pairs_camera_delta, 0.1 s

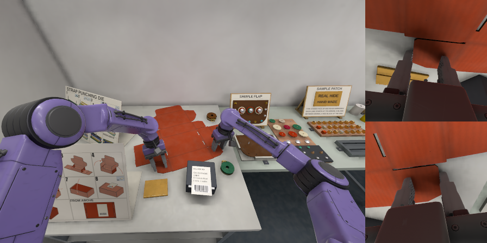R 188 138 746, -9 76 65, 94 -15 31, 41. L -107 211 661, 20 90 38, 94 -29 18, 41. Base. Head -2 42. Camera 620, 0 -74 -67

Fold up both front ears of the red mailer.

R: position x=-3 y=-6 z=-6 rotation rx=-0.2 ry=-0.5 rz=+0.4 grip=-1 | L: position x=+3 y=-7 z=-5 rotation rx=+0.4 ry=+0.5 rz=-0.6 grip=-1 | base forward=+0 left=+0 turn_left=+0.0
